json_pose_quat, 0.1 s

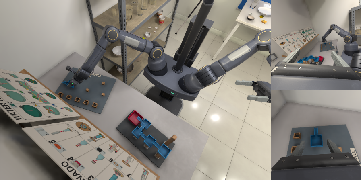R 549 -627 94, 20 -65 -74, -95 -31 1, 76. L 233 348 475, 44 -89 -7, -84 -39 -39, 110. Base. Camera 813 100 1021, -45 -26 -86, -56 83 4
{"right": {"position": [0.549, -0.627, 0.094], "rotation": [0.217, 0.754, -0.547, 0.292], "gripper": 0.076}, "left": {"position": [0.233, 0.348, 0.475], "rotation": [0.237, 0.533, -0.501, 0.639], "gripper": 0.110}, "base": [0.000, 0.000, 0.000]}

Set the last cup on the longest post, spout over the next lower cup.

{"right": {"position": [0.551, -0.640, 0.084], "rotation": [0.220, 0.749, -0.552, 0.291]}, "left": {"rotation": [0.237, 0.533, -0.501, 0.640]}}
